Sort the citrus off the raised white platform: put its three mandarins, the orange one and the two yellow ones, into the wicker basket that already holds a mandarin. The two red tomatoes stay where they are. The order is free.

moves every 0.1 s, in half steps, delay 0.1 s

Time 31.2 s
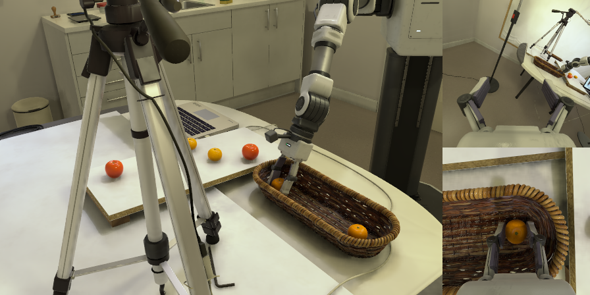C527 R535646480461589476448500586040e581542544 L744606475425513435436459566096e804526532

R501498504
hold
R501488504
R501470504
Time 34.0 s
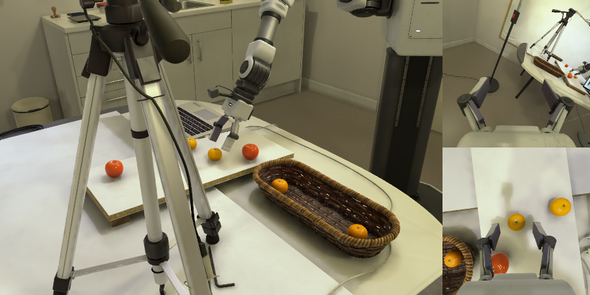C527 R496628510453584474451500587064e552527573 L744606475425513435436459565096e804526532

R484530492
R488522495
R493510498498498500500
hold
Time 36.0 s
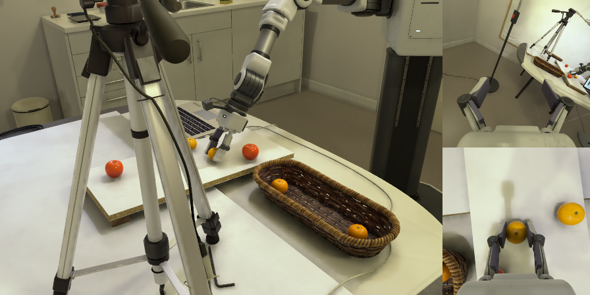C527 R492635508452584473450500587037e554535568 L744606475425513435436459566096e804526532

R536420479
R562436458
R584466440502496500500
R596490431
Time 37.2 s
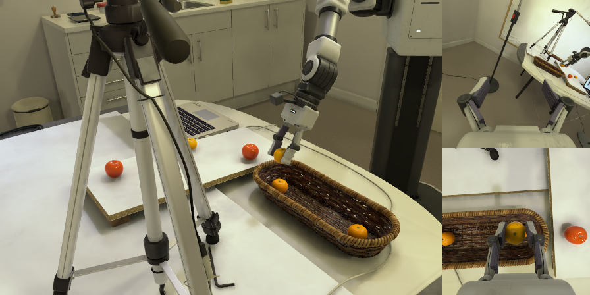C527 R537621473456585472445499584037e583525546 L744606475425513435436459565096e804526532

R530590480498498499500
R509596496
R500580502
R497558505
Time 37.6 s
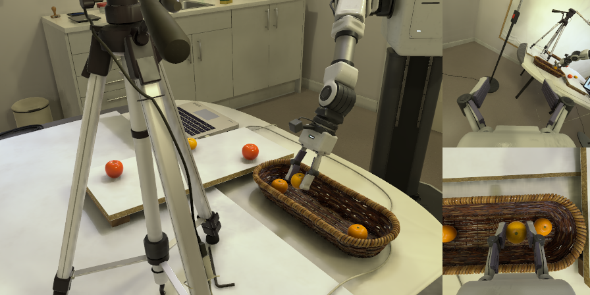C527 R545636466457586471444499583037e590540540 L744606474425513435436459565096e804526532

R497540505
R499520504
hold
hold
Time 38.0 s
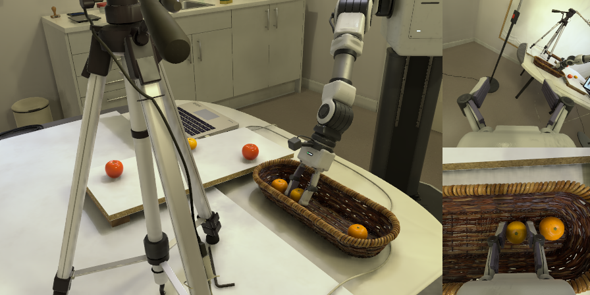C527 R545646466457586471444500583037e590548539 L744606475425513435436459565096e804526532

hold
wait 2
R499498504
R497498505
hold
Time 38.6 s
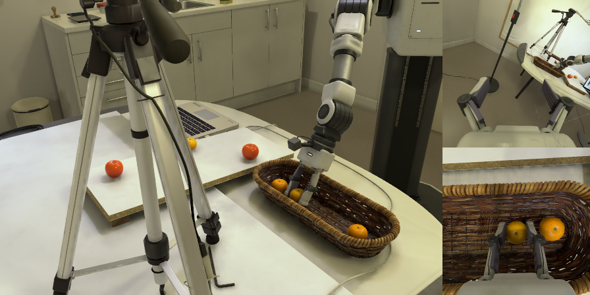C527 R545646467457585471444500583037e590548539 L744606475425513435436459566096e804526532

hold
hold
R501498504500500500511
hold
hold
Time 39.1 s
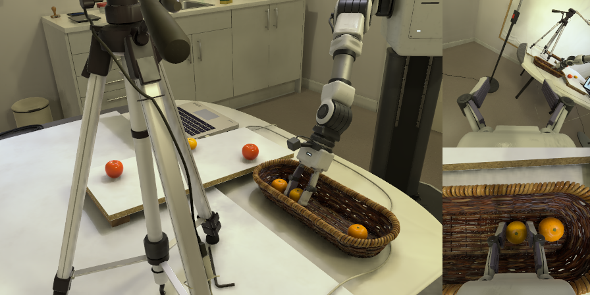C527 R545646467457585471444500583042e590548540 L744606475425513435436459566096e804526532

hold
R501488504
R501470504
R499444504
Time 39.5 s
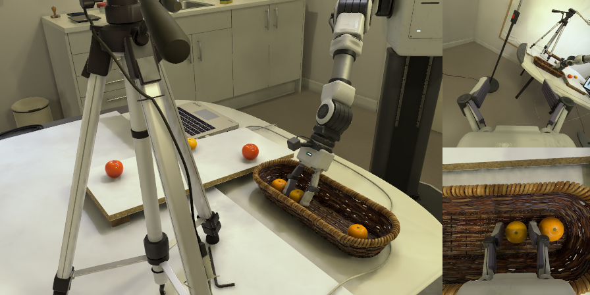C527 R545645467457586471444500583048e590548540 L744606475425513435436459566096e804526532

R499420504
R489408513500502500516
R473410531
R451430553500506500500
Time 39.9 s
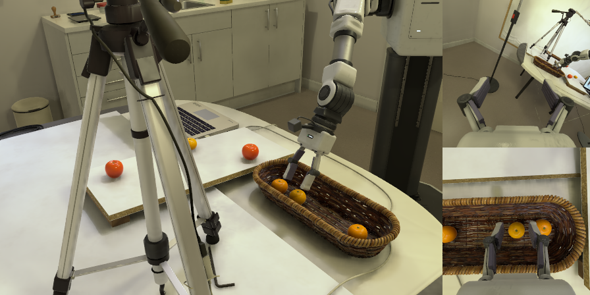C527 R544631467457585470444500583049e589535541 L744606475425512435436459566096e804526532

R433460572500508500500
R422486583500508500500
R418496584500508502500
R420496584500510502500
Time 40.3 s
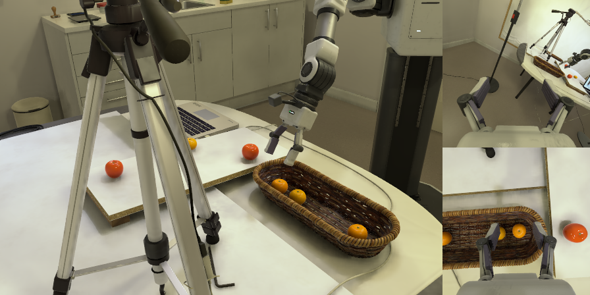C527 R532622479456585472447501585064e579523550 L744606475425512435436459566096e804526532

R422496583500510502500
R420494585500510502500
R420496585500510502500
R420496584500510502500
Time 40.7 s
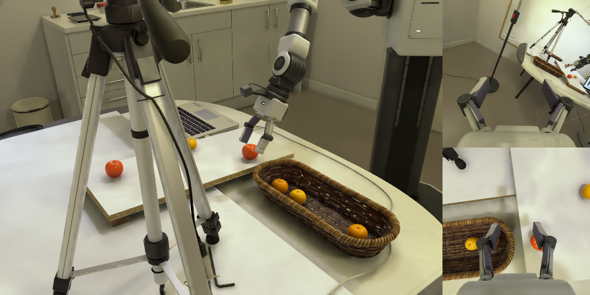C527 R516621496453585474452500588064e565520561 L744606475425513435436459566096e804526532

R422496583500508502500
R422496583500508502500
R422494583499510502500
R425496580499510502500
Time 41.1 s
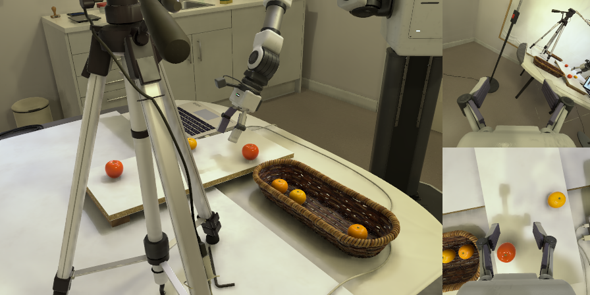C527 R502621510452584477457500590064e552520576 L744606475425513435436459566096e804526532

R429496573501508504500
R439496562501506504500
R458494545500506502500
R476496529
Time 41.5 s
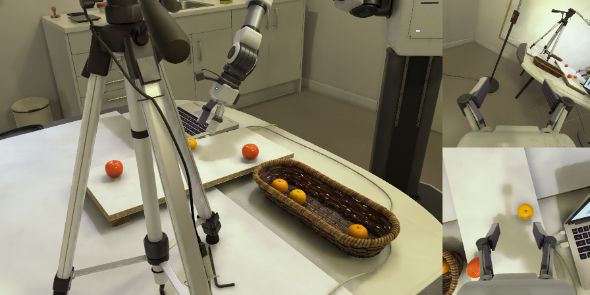C527 R485621526449584479462500593064e544523589 L744606475425513435436459566096e804526531

R491496513
hold
hold
hold
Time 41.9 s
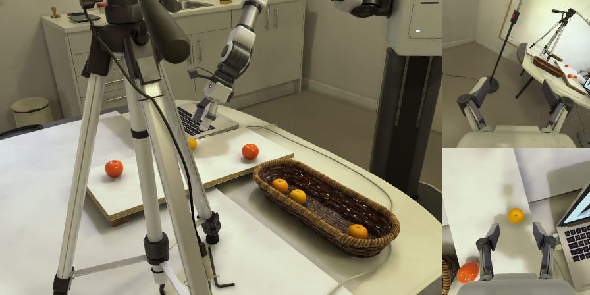C527 R482620530449584480464500593064e542524592 L744606475425513435436459566096e804526531

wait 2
R504496501
hold
R504496501
hold
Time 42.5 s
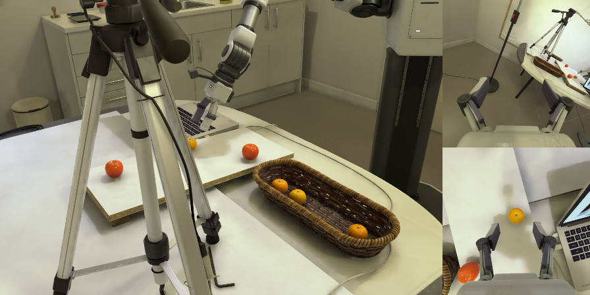C527 R482620530449584480464500593064e542524592 L744606475425513435436459566096e804526531

hold
hold
R496508499
R486522495
R477538491
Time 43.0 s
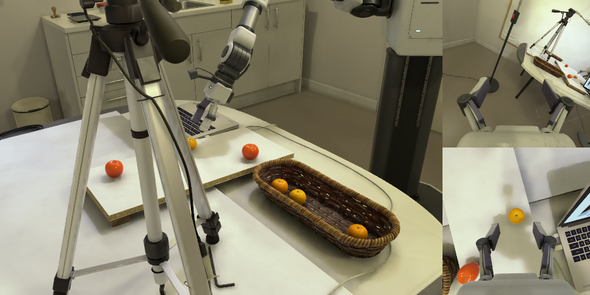C527 R481621529449584480464500593064e542525592 L744606475425513435436459566096e804526531

R472546488
R472546488
R475540492499500502500
R480530495
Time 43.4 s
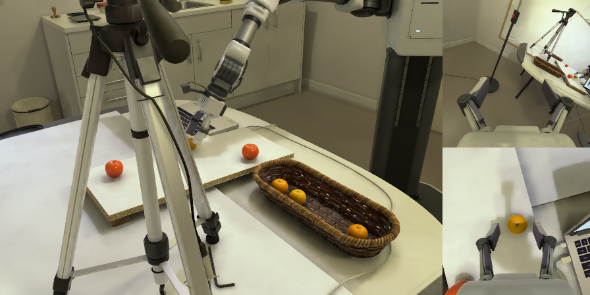C527 R476630527449584481464500593064e545533583 L744606475425513435436459565096e804526531

R485522498
R494510499
R500502500
hold
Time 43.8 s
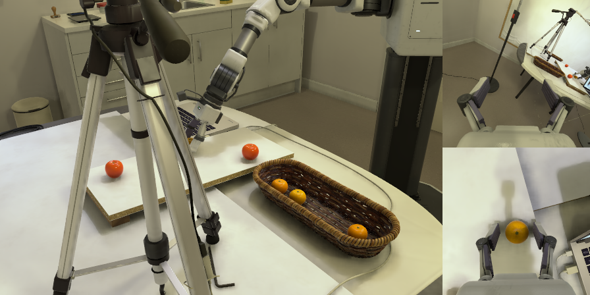C527 R473635526448583480464500593064e546540579 L744606475425513435436459566096e804526532

R503496503500500500473
hold
hold
hold
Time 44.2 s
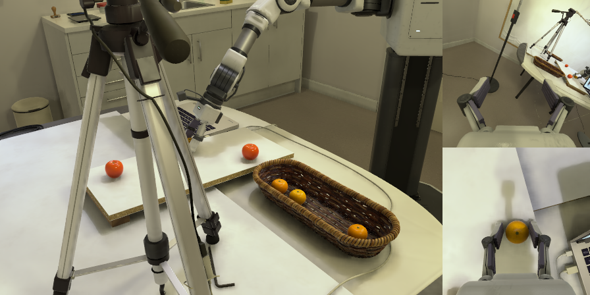C527 R473635526448583480464500593041e546540578 L744606475425513435436459566096e804526532

hold
hold
R504480501500498500500
R508460498
R518432489498496500500
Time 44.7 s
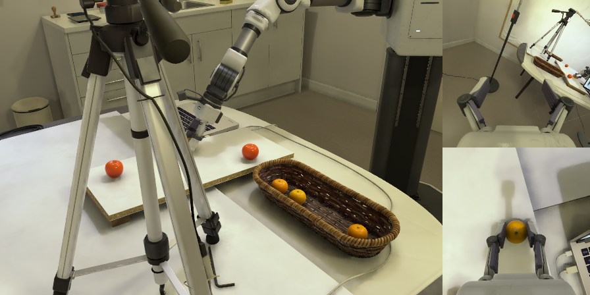C527 R473634526449583480464500593039e546539579 L744606475425513435436459566096e804526531

R530420480498494500500
R554434458500492500500
R574464441500492502500
R587486427500492502500
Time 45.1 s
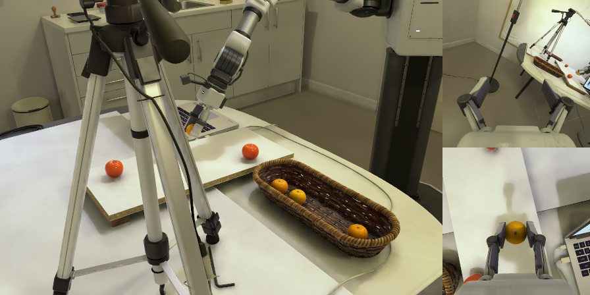C527 R478621521449583477460501592039e546528582 L744606475425513435436459566096e804526531

R589494425500492500500
R589498427500492500500
R590498429498492500500
R588498429498492500500
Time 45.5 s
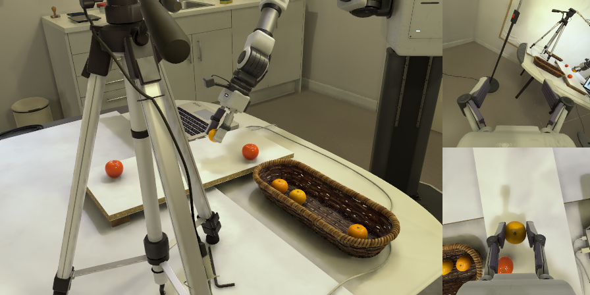C527 R495620505450583475455500589039e555524571 L744606474425513435436459566096e804526531

R587498427500492498500
R587498427500492500500
R589498427500492500500
R587498427498492500500
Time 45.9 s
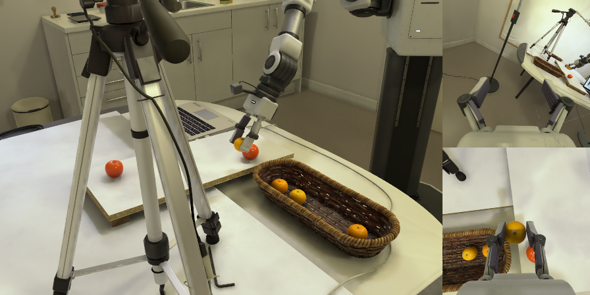C527 R513620490451582472451499587039e567523559 L744606475425513435436459565096e804526532

R587496427498492500500
R586498430498492500500
R585498428498492499500
R587500427500492498500
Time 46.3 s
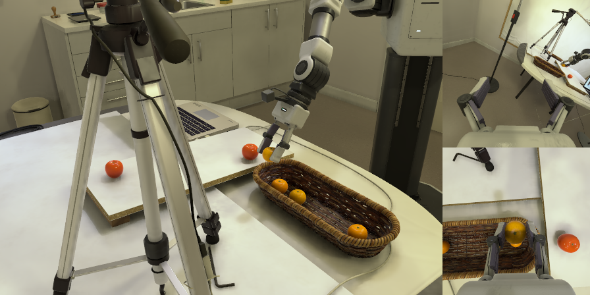C527 R530619475451582469446499584039e580525548 L744606475425513435436459565096e804526532

R585500428500492500500
R580516433498492500500
R570540442498494500500
R544570462498496500500
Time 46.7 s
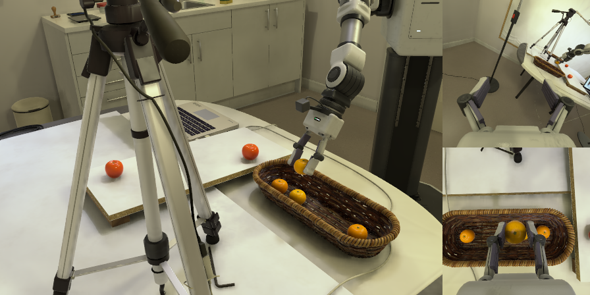C527 R545620461453582468443499582039e593532540 L744606475425513435436459565096e804526532

R520592483
R502592500
R497574505
R495552505
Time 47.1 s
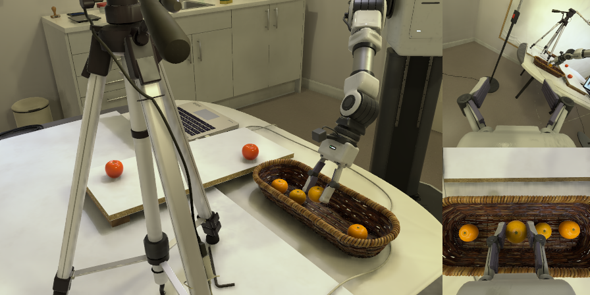C527 R554637454453582466441499581039e598550537 L744606474425513435436459565096e804526532

R497536505
R497518505
R499506506
hold
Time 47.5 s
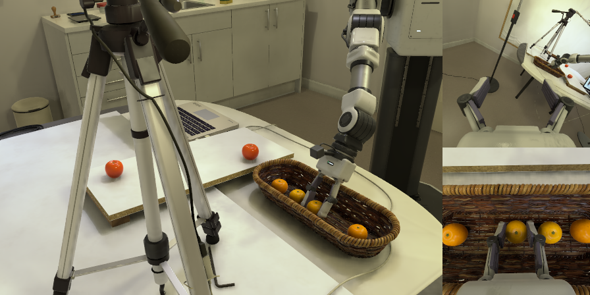C527 R553645454453582466441500580039e599560537 L744606475425513435436459565096e804526532

hold
hold
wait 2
R498498507
R496498507
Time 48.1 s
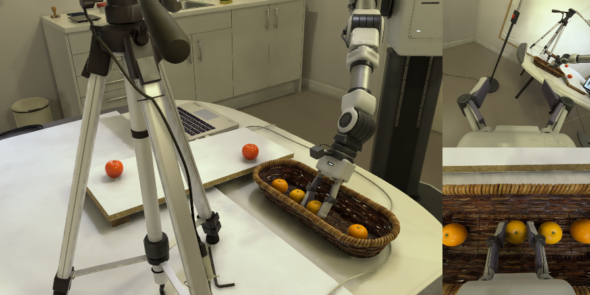C527 R553646454453582466441500580039e598559537 L744606475425513435436459566096e804526532

R498498507
hold
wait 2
R501498506500500500511
hold
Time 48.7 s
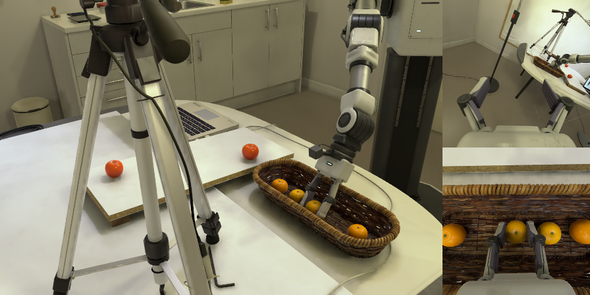C527 R553646454453582466441500580039e598559537 L744606475425513435436459566096e804526532

hold
R499496504
R499486504
R501468506
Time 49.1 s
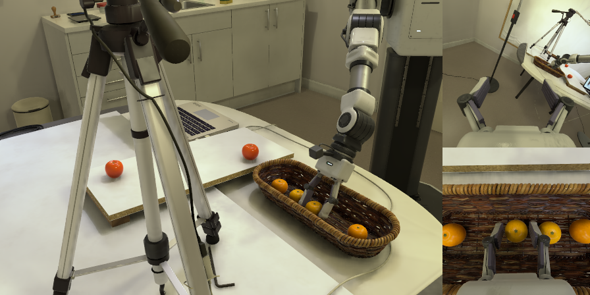C527 R553646454453582466441500580050e598559537 L744606475425513435436459566096e804526532

R504438507
R504412509
R502400524503496505478
R498408552512488516500
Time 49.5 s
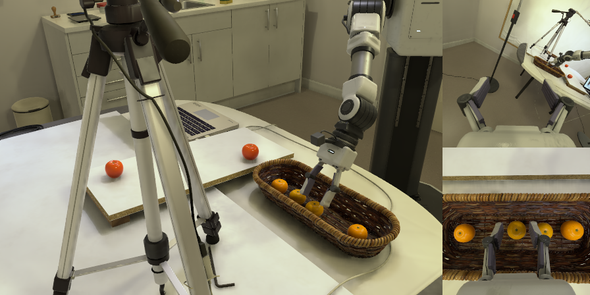C527 R553635454453581465440500580050e598547537 L744606474425513435436459566096e804526532

R493434580519480528500
R487466600526476537500
R484492611528472540500
R482502613529470542500
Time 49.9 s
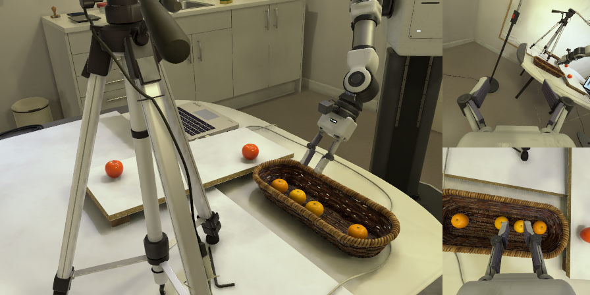C527 R553621468444576467433481571028e597525540 L744606475425512435437459566096e804526532

R481504616529470544500
R481502618529472544500
R482502620527472543500
R482506622526474539500
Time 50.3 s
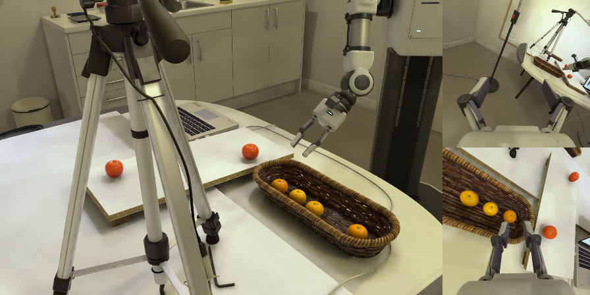C527 R549622490430564468430449550028e595517544 L744606475425512435436459566096e804526532

R482510620523478536500
R481514622520480532500
R482516622517484527500
R483516624516484525500
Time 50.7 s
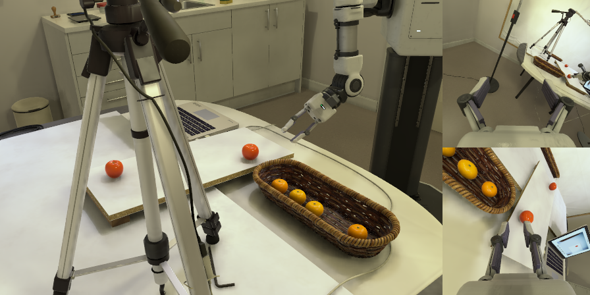C527 R546623513422551464438426528028e585518548 L744606475425512435436459566096e804526532

R482516622514486523500
R482518622514486523500
R482528610517484527500
R483544589520480532500
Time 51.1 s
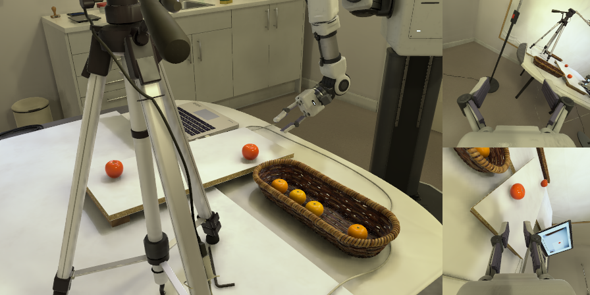C527 R544626537419543460448416514028e568527556 L744606475425513435436459566096e804526532

R485560557521476536500
R490568527522476538500
R493562504518480531500
R491550496513486519500
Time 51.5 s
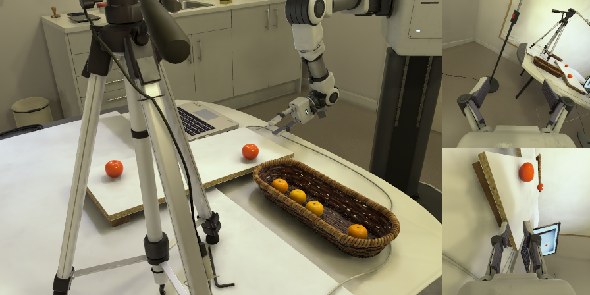C527 R541635549418532453465406496028e562548558 L744606475425513435436459566096e804526531

R491532496507492511500
hold
hold
hold
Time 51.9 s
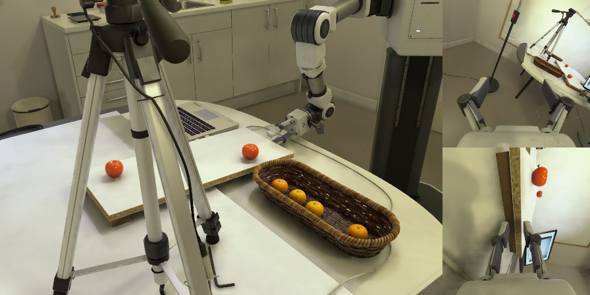C527 R539645549418525448479403486028e565558555 L744606475425513435436459566096e804526531

hold
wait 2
R500500500
R500500498
hold
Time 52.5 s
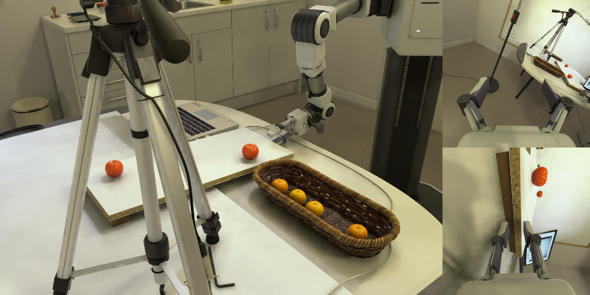C527 R539645549418525448479403486028e565558555 L744606475425513435436459566096e804526531

hold
hold
R498498500
R496498499
R493498498
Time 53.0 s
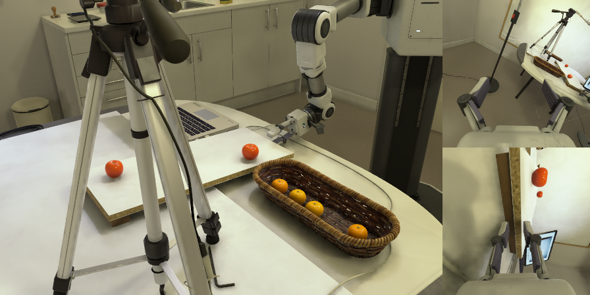C527 R539645548418525448479403486028e565558555 L744606475425513435436459566096e804526531

R491498498501500498500
R491498496
R491498496
R491498496
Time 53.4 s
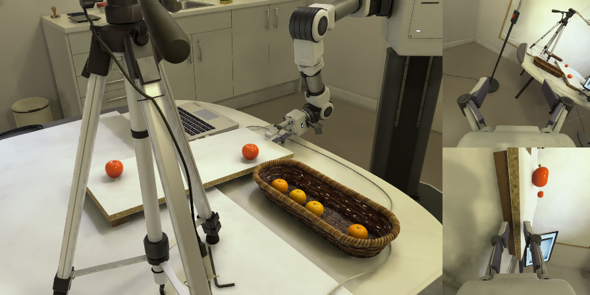C527 R537645547419526448478404486028e564556556 L744606475425513435436459566096e804526531

R490498494
R490498494
R493498496
R493498498
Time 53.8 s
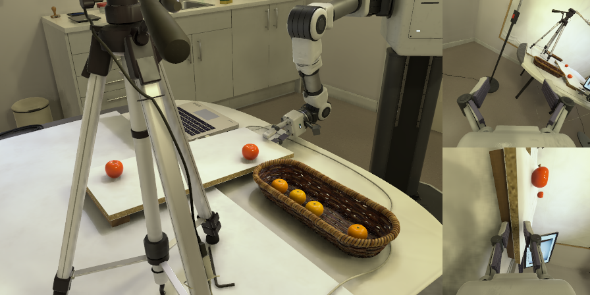C527 R535644546419526448478404486028e563556557 L744606475425513435436459566096e804526531

R493498496
R493500498
R500500502
hold
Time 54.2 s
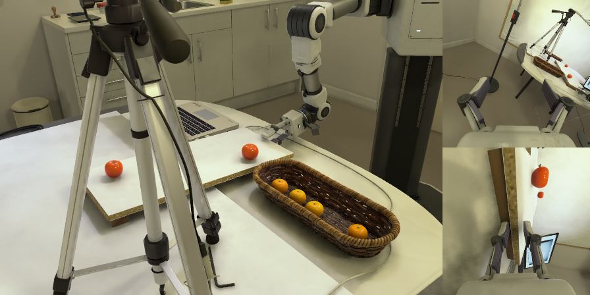C527 R535644545419527448478404486028e562555558 L744606475425513435436459566096e804526531

hold
hold
hold
hold
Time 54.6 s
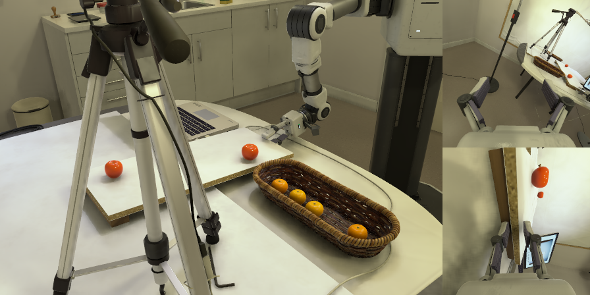C527 R535644545419526448478404486028e562555558 L744606475425513435436459566096e804526531

R500498502500500500481
hold
hold
hold
hold
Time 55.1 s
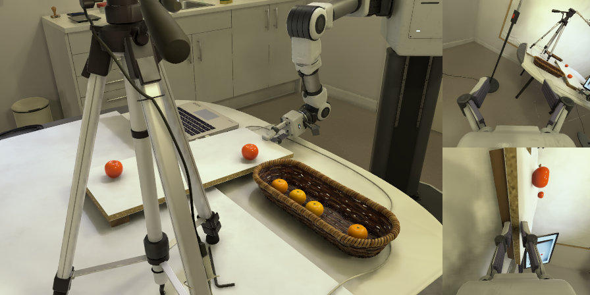C527 R535645545419527448478404486018e562555557 L744606475425513435436459566096e804526531

hold
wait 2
R495486497
R488476493
R471472482
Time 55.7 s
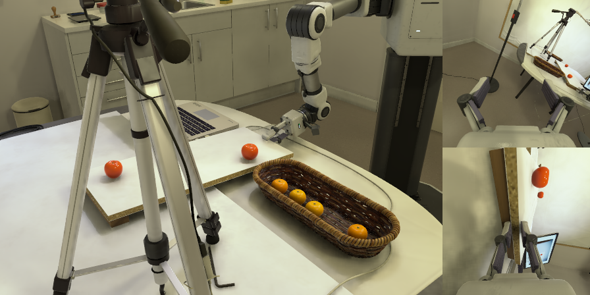C527 R535644545419527448477404485018e562555558 L744606475425513435436459566096e804526532

R456476474
R443474462
R436474458
R431474455
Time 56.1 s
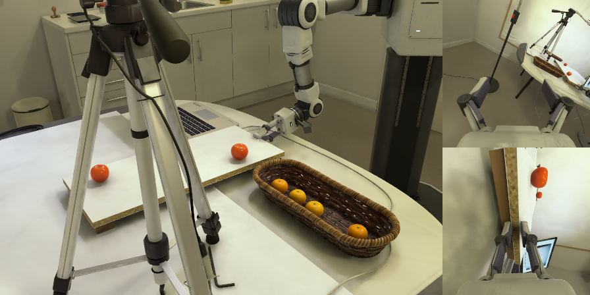C527 R526640539419527448477404485018e556549563 L744606475425513435436459566096e804526532

R433478455
R434480457
R436482456
R436486456
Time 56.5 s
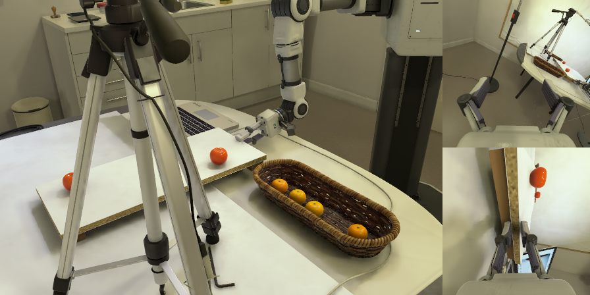C527 R511637529419527448477404485017e553544568 L744606474425513435436459566096e804526532

R436488456
R436490456
R436492456
R436492456
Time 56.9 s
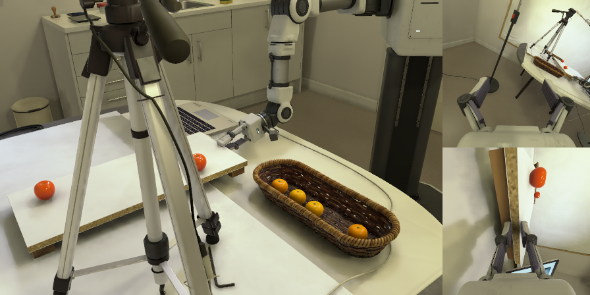C527 R497636520419527448477404485017e552545568 L744606475425513435436459566096e804526532

R438492456
R440490457
R445492460
R455492468
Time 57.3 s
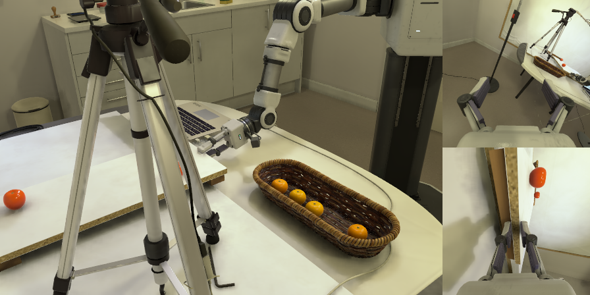C527 R484636511419527449477404485017e554551566 L744606475425513435436459565096e804526532

R465494474
R480498486
R492506494
hold
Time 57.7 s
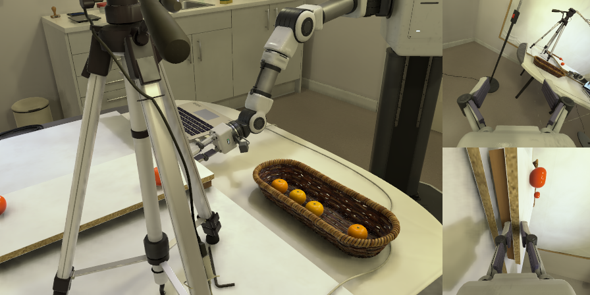C527 R477637506419527449478404485017e556558565 L744606475425513435436459566096e804526532

hold
hold
hold
R502496501500500500510
hold
